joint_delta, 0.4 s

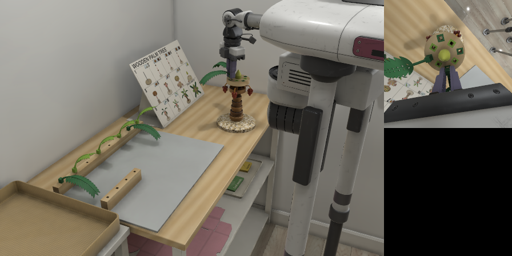R joints 80 110 -97 79 -69 87 108, 693 -381 233, 1 -1 -100, -94 35 -1, 11. Torso joints 660. Base. Camera -159 865 774, 57 -68 -46, -76 -64 -1

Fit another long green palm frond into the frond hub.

R500494495505495492503515
